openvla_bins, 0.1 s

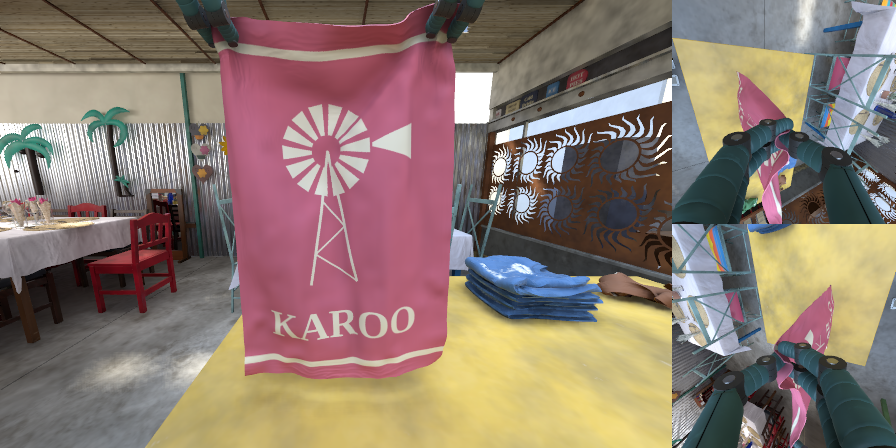R 113 -209 228, -15 75 64, -3 65 -76, 0, tips 0 -5 145, 12 2 147, -12 1 147. L -121 -203 230, 13 76 63, -3 -63 77, 0, tips 0 2 144, 12 2 145, -12 -4 147. Base. Head 0 10. Camera 1099, 0 -98 -17

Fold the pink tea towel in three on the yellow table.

128 128 128 128 128 128 0 128 128 128 128 128 128 128 128 128 128 128 128 128 128 128 0 128 128 128 128 128 128 128 128 128 128 136 128 128 128
